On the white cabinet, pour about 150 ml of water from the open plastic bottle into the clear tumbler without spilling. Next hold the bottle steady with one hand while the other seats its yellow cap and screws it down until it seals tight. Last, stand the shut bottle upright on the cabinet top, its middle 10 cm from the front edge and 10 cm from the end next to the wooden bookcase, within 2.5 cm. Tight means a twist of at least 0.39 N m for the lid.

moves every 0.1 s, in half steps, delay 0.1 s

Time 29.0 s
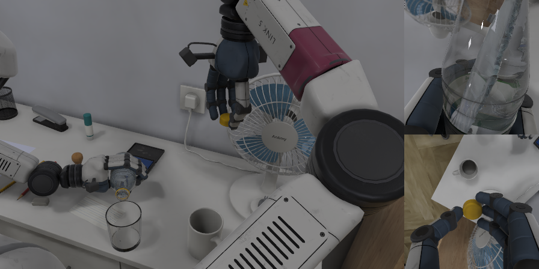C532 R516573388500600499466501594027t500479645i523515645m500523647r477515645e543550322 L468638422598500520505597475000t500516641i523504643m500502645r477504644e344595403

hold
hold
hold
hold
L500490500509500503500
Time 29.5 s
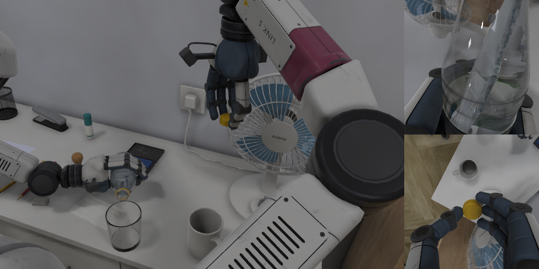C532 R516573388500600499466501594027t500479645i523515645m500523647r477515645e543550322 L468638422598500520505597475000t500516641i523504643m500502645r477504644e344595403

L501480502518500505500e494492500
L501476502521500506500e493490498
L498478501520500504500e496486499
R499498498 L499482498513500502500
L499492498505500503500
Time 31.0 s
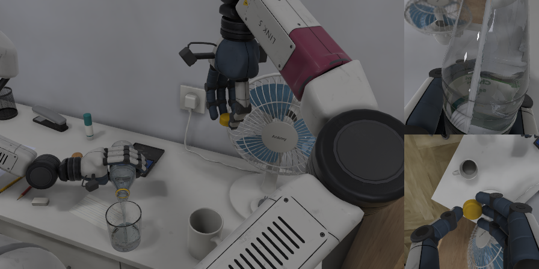C532 R516573388500600499466501594027t500479645i523515645m500523647r477515645e543550322 L468632422598500520502600494000t500516641i523504643m500502645r477504644e343591403

hold
L500498500
L500498500501500502500
L500496500503500503500
hold
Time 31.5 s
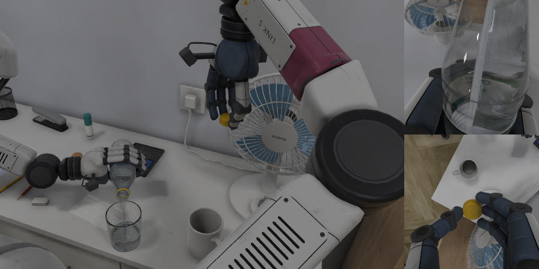C532 R516573388500600499466501594027t500479645i523515645m500523647r477515645e543550322 L468632422598500520501600496000t500516641i523504643m500502645r477504644e343591403

L499496498
hold
L500496500503500501500
hold
hold
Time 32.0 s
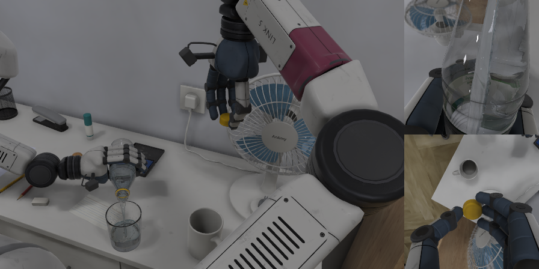C532 R516573388500600499466501594027t500479645i523515645m500523647r477515645e543550322 L468631422598500520500600497000t500516641i523504643m500502645r477504644e343590403

hold
L499496498503500501500
hold
hold
L500498500
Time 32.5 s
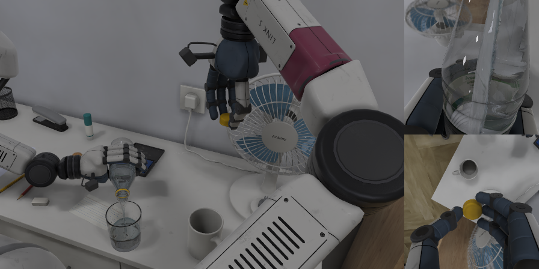C532 R516573388500600499466501594027t500479645i523515645m500523647r477515645e543550322 L468631422598500520500600498000t500516641i523504643m500502645r477504644e343590403

L500496500503502501500
hold
hold
L500498500
L500498500503500501500
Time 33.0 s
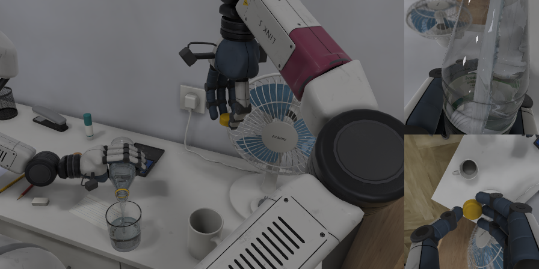C532 R516573388500600499466501594027t500479645i523515645m500523647r477515645e543550322 L468631422598500519500600499000t500516641i523504643m500502645r477504644e343590403

L500496500
hold
hold
hold
L500502500498500501500
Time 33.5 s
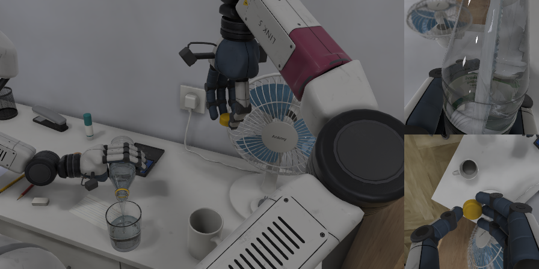C532 R516573388500600499466501594027t500479645i523515645m500523647r477515645e543550322 L468630422598500519500600500000t500516641i523504643m500502645r477504644e343589403

L500510500491498499500
L500520500480498498500
L499528503474500496500
L500534500469500493500
L501532497464500492500
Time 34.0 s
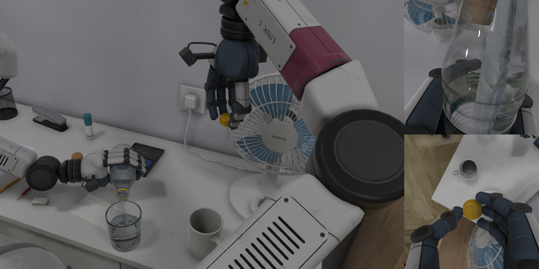C532 R516573388500600499466501594027t500479645i523515645m500523647r477515645e543550322 L468636422598500520504598482000t500516641i523504643m500502645r477504644e344594403

L500522494463500495500
L500508494463500495500
L500494492462500493500
L501484491462500493500
L503480495462500493500
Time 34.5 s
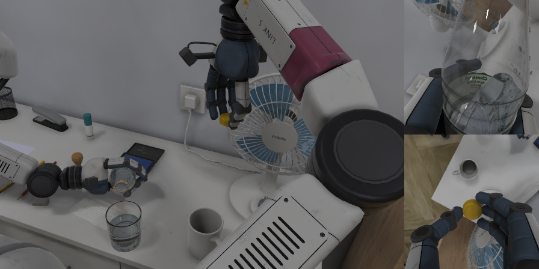C532 R516573388500600499466501594027t500479645i523515645m500523647r477515645e543550322 L468638420598500520510586449000t500516641i523504643m500502645r477504644e343597403

L501482497467500494500
L500490500480500496500
hold
L500498500
L500498500501500502500
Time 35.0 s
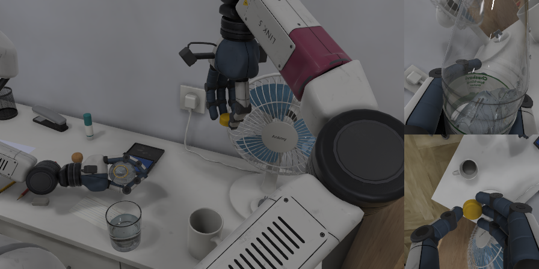C532 R516573388500600499466501594027t500479645i523515645m500523647r477515645e543550322 L468635420598500520513576436000t500516641i523504643m500502645r477504644e342596403

hold
hold
hold
hold
hold
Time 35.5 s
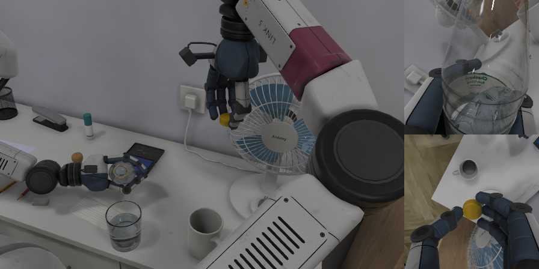C532 R516573388500600499466501594027t500479645i523515645m500523647r477515645e543550322 L468635420598500520513576436000t500516641i523504643m500502645r477504644e342596403

hold
hold
hold
hold
hold
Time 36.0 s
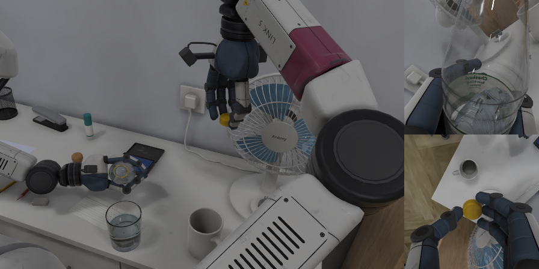C532 R516573388500600499466501594027t500479645i523515645m500523647r477515645e543550322 L468635420598500520513576436000t500516641i523504643m500502645r477504644e342596403

hold
hold
hold
hold
hold
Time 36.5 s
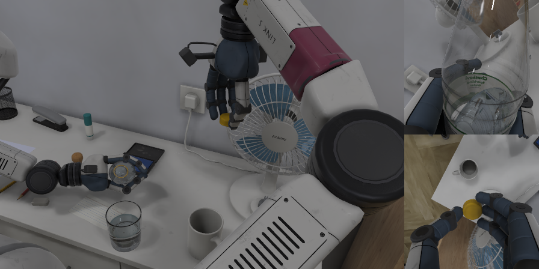C532 R516573388500600499466501594027t500479645i523515645m500523647r477515645e543550322 L468635420598500520513576436000t500516641i523504643m500502645r477504644e342596403

hold
R497502503 L504498499496502501500
R492506509 L508498498492502500500
R486510515 L513496496487504500500
R481512520500502500500 L519494494481506500500
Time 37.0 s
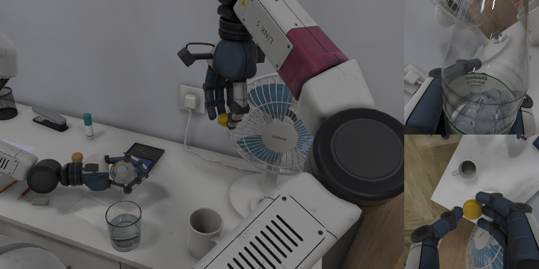C532 R514574389500600499466501594027t500479645i523515645m500523647r477515645e542550324 L470635420598501518512572432000t500516641i523504643m500502645r477504644e343596403

R475516527 L525494492475508499500
R470520532 L529494493470508499500
R464524540 L534494494466508498500
R460526546 L536494493466510498500
R456528547500502500500 L536498493466510498500
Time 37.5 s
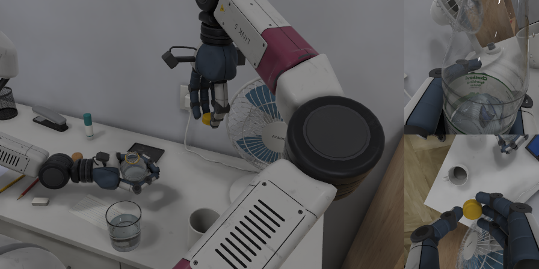C532 R506580399500600499466501594027t500479645i523515645m500523647r477515645e536551332 L478634418599503510507550414000t500516641i523504643m500502645r477504644e349596404

R454528548 L536498495464510499500
R456528547503502501500 L536498495464510499500
R458528547 L535500498466510498500
R463524543 L535502498466510500500e543496503
R468520537 L535502498466508500500e542498502
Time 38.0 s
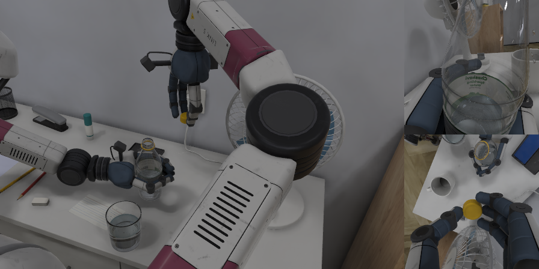C532 R494587411500600499468500595027t500479645i523515645m500523647r477515645e526553343 L488634416600502499499520402000t500516641i523504643m500502645r477504644e360594406

R473516529 L530504497470506499500e540496500
R479514521500502500500 L524502497477506499500
R484512515 L516502499484504501500
R489506512 L511502501490502501500
R495502506
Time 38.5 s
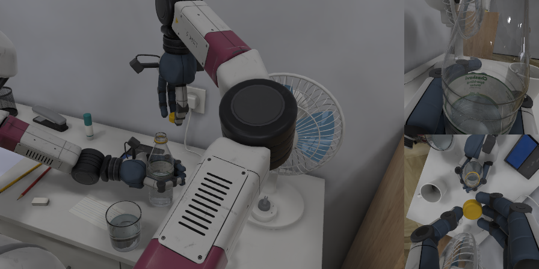C532 R489591417500600499469501595027t500479645i523515645m500523647r477515645e520555348 L494635416600500494494500400000t500516641i523504643m500502645r477504644e369593406

L502498499
L500498500500500500500
hold
hold
R495504497
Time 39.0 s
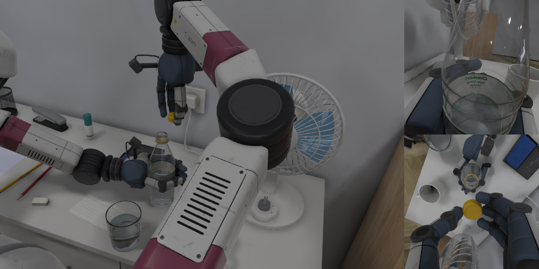C532 R489591417500600499469500595027t500479645i523515645m500523647r477515645e520555348 L494635416600500494494500400000t500516641i523504643m500502645r477504644e369594406

R488508495t500509497i500499500m500487496r500499500
R479516492
R474522489
R474524491i500499500r500499500
R481524493
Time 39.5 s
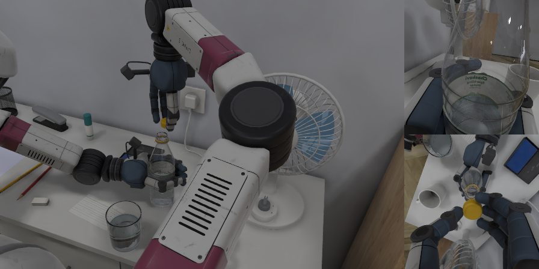C532 R484595415500600500469500595026t500479645i523514645m500523647r477514645e521556348 L494635416600500494494500400000t500516641i523504643m500502645r477504644e369594406

R488524495
R495520497
R497516499
R500512500
R500508500
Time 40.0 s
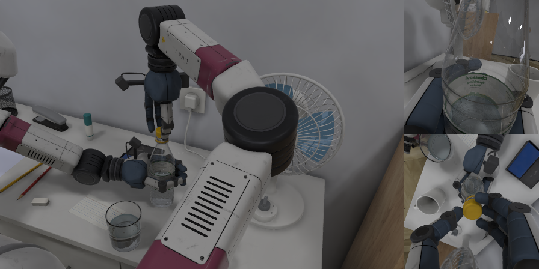C532 R482600415500600499469501595026t500479645i523514645m500523647r477514645e522558348 L494635416600500494494500400000t500516641i523504643m500502645r477504644e369593406

R500504500
R500502500
hold
hold
R500500500500504500500
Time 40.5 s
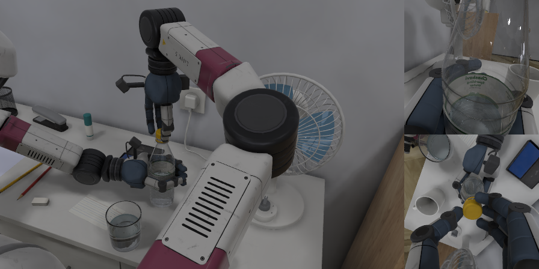C532 R482601415500600499469500595026t500479645i523514645m500523647r477514645e522558348 L494635416600500494494500400000t500516641i523504643m500502645r477504644e369593406

R500500500500522500500
R499502498500546500500
R497502499500576500500
R498502501500598500500
R498502501500606500500
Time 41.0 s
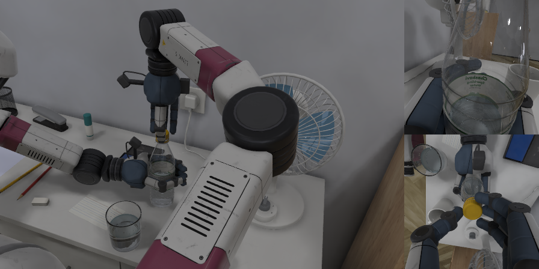C532 R482601415500600500520501598026t500479645i523514645m500523647r477513645e522557347 L494635416600500494494500400000t500516641i523504643m500502645r477504644e369593406

R500502500500608500500
R500500500500608500500
R498500501500608500500
R498502501500608500500
R500502500500608500500
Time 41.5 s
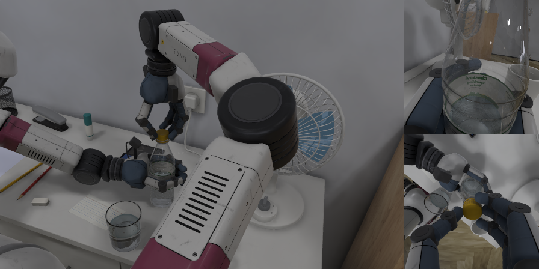C532 R482602415499600500593501537026t500479645i523514645m500523647r477513645e521553346 L494635416600500494494500400000t500516641i523504643m500502645r477504644e369593406

R501502502500608500500
R501502502500608500500
R501502502500608500500
R500502500500608500500
R500500500500608500500
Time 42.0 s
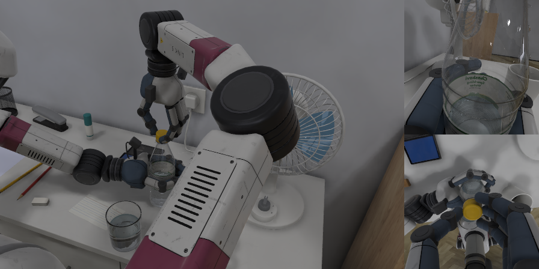C532 R482602415499600500582501442026t500479645i523514645m500523647r477513645e519548345 L494635416600500494494500400000t500516641i523504643m500502645r477504644e369594406

R500500500500608500500
R503502501500608500500
R503502501500608500500
R502502499500596500500
R500500500500556500500
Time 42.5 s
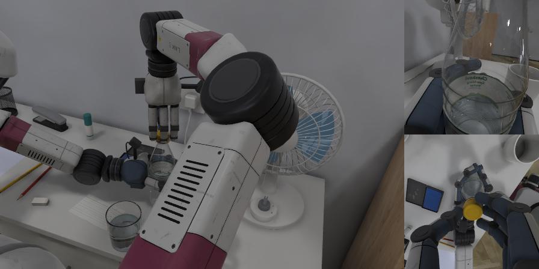C532 R482602416500600501500501400026t500479645i523514645m500523647r477513645e516543343 L494635416600500494494500400000t500516641i523504643m500502645r477504644e369594406

hold
hold
R500502500500500500500t500509497
R500500500500512500500t500518493i500495498m500482494r500495498
R502502499500526500500t500527487i500490496m500477491r500490496
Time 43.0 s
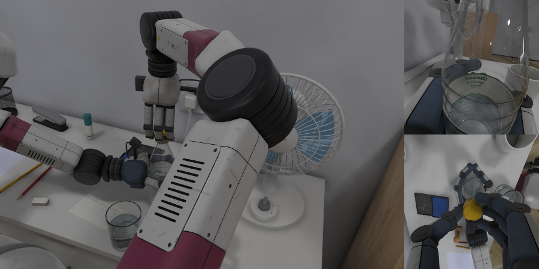C532 R482602416500600501488501401026t500479645i523513645m500523647r477513645e515543343 L494635416600500494494500400000t500516641i523504643m500502645r477504644e369593406

R503502501500534500500
R503502501500538500500i500494498m500474491r500494498
R503500501500538500500t500523489m500470489
R503502501500538500500r500497499
R503502501500538500500t500522490
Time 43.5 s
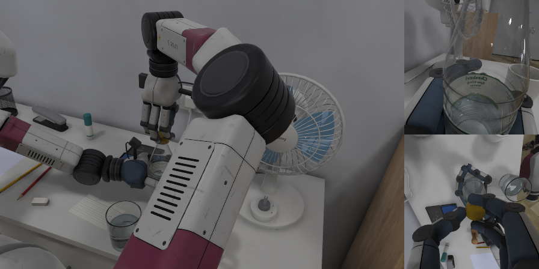C532 R483603416500600500456500410025t500484643i523504641m500526647r477504641e514542343 L494635416600500494494501400000t500516641i523505643m500502645r477504644e369594406

R503502501500538500500i500498500m500468488
R502500499502536499500
R502500499501536497500i500499500r500500501
R502502499499538498500m500469489
R500502500500538500500
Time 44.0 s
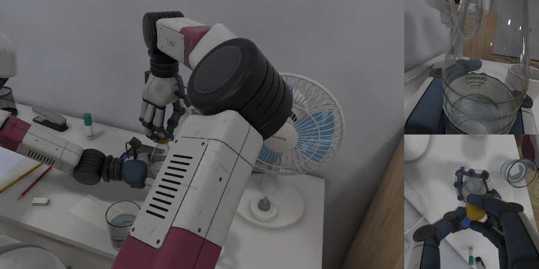C532 R483603416500600500428500431025t500484644i523503641m500526647r477502641e512540342 L494635416600500494494500400000t500516641i523505643m500502645r477504644e369594406

R502502499502538499500m500468488r500498499
R501502497502538499500
R501502497500536500500r500500499
R502502499500536500500t500520491r500501500
R502502499499538498500
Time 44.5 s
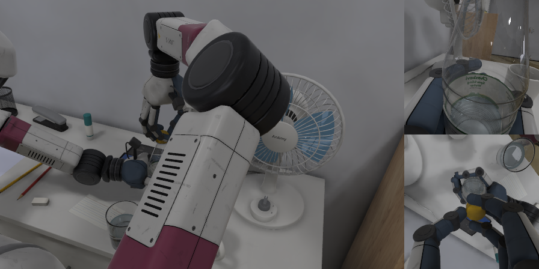C532 R484603416500600500409500459025t500484644i523502641m500527647r477502641e511538341 L494635416600500493493500400000t500516641i523505643m500502645r477504644e369594406

R499502498499540498500
R499502498502538499500t500522490i500498499m500466487
R501502497502538499500
R501502497500532500500
R500502500499522498500i500501500r500499500
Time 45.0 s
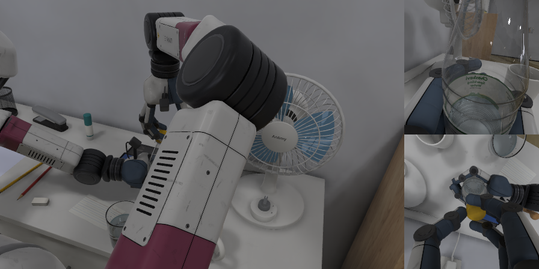C532 R484603415500600500400500490025t500485644i523501641m500527647r477502641e509536340 L494635415600500493493500400000t500516641i523505643m500502645r477504644e369593406

R500502500499516498500
R500502500500514500500
R500502500502514499500
R500502500502514499500
R500502500500514500500
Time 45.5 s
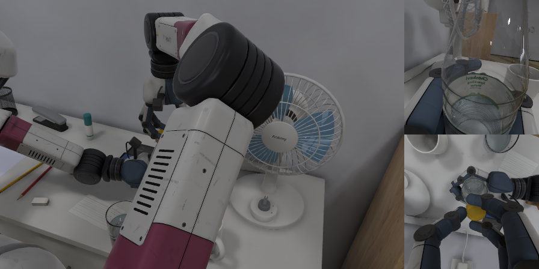C532 R484603415500600500400500502025t500485644i523502641m500527647r477502641e508535340 L494635415600500492492500400000t500516641i523504643m500502645r477504644e369593406

R500502500500516500500
R500500500500498500500 L500498500501500502500
L500498500
hold
Rt500521491m500465486
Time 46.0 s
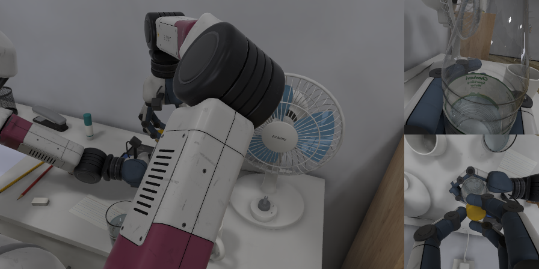C532 R484603415499600500400499503025t500485644i523502641m500527647r477502641e508535340 L494635415600500491491500400000t500516641i523504643m500502645r477504644e370592406

hold
hold
R500502500500506500500
R500502500500510500500
R500502500500510500500
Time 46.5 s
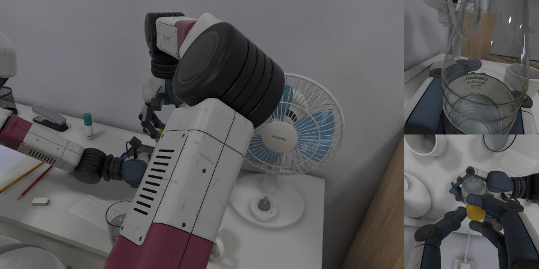C532 R484603415499600500400499505025t500485644i523502641m500527647r477502641e508535340 L494635415600500491491500400000t500516641i523504643m500502645r477504644e370593406

R499502498502512499500
R499502498501512497500
R500500500499512498500
R500500500500498500500 L500498500500500500500
L500500500
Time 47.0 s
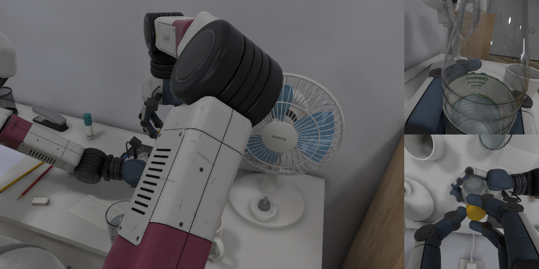C532 R483603415500600500400500510025t500485644i523502641m500527647r477502641e508535340 L494635415599499490490500401000t500516641i523504643m500502645r477504644e371592405

L500500500501498502500
hold
hold
L501500502501496502500t500506500i500492504m500490504r500491504
Lt500517504i500490504m500492503r500492503
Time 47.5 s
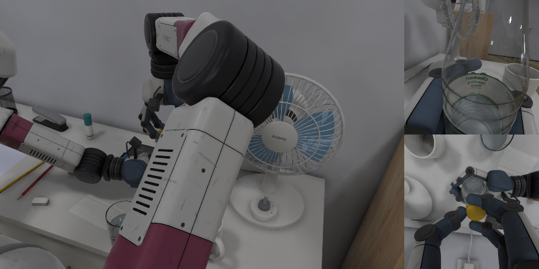C532 R484603415499600500400499508025t500485644i523502641m500527647r477502641e508535340 L494635415599500490490500401000t500517641i523503645m500501645r477502645e371592405

Lt500517503i500489504m500489504r500489504
Lt500517502i500489504m500489504r500489504
R500498500500502500500 L500502500500500500500t500517501i500489504m500489504r500489504
Lt500517500i500489503m500491502r500490502
Lt500517499i500493500m500495499r500494500
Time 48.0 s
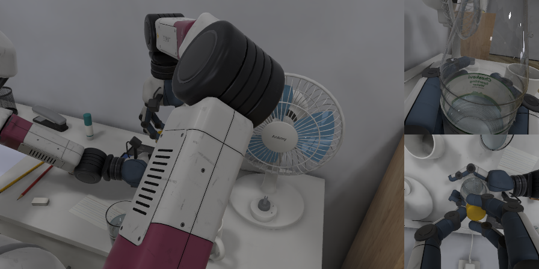C532 R484603415500600500400500510025t500485644i523502641m500527647r477501641e508535340 L494635415600500491491500400039t500541645i523485651m500484651r477486651e370592405

Lt500513499i500495499m500495499r500495499
Lt500509500i500495499m500495499r500495499
Lt500506501i500494500m500494500r500493500
Lt500505501i500493500m500493500r500492500
Lt500504500i500493500m500493500r500492500
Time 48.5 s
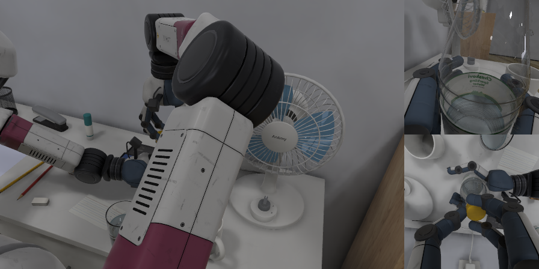C532 R484603415500600500400500510025t500485644i523502641m500527647r477501641e508535340 L494635415600500491491500400061t500556645i523477650m500477650r477477650e370592406

Li500492500m500492500r500492500
R501494497t500520491m500464485 L497498499i500492500m500492500r500491500
R505488496 L493498498t500501500i500492500m500492500r500491500
R512476490e521500487 L487500498i500492500m500492500r500491500
R521466485t500521491i500499500m500463485r500499500e533504486 L479500498i500492499m500492499r500491499
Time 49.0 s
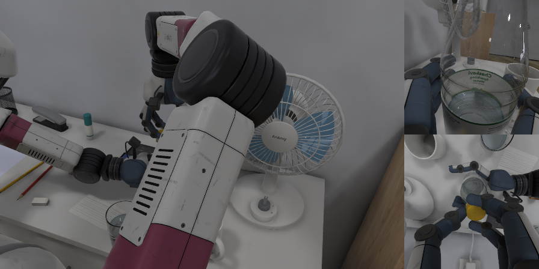C532 R485601414500600500400500510025t500485644i523502641m500527647r477501641e510535338 L492635415600500491491500400075t500558645i523465650m500465650r477464650e369592406

R531454480e540504481 L466500500i500492499m500492499r500492499
R539440476e544504474 L454500502i500492499m500492499r500492499
R546432471e541500471 L444498501i500492499m500492499r500491499
R553434467 L434498502i500492499m500492499r500491499
R556436464t500520491i500500501m500465485r500501500 L424494505i500492498m500492498r500492498
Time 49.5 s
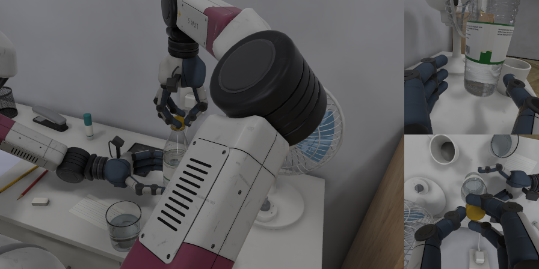C532 R496586407499600500400499510025t500484645i523501641m500526648r477500641e520534331 L479635416600500491491500400087t500558645i523454649m500453649r477452649e358590405

R557440461 L418492504i500492498m500492498r500493498e432482490
R563450460t500519492i500501501m500466486r500502501 L418488504i500493498m500493498
R568462456 L420486504i500495499
R571474453t500518492 L432488504
R575484452 L453490502m500499500r500499500
